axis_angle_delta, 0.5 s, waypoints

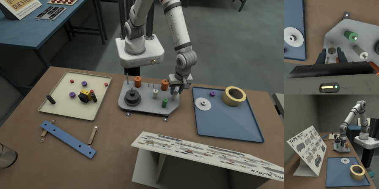R 552 126 107, 1 0 -100, -11 -99 0, 36. Base. Camera 980 -186 721, -59 16 -79, 24 97 2

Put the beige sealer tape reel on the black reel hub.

position: 1.5 7.6 4.7; rotation: -0.65 -0.74 0.20 0.1
base: 0.0 0.0 0.0
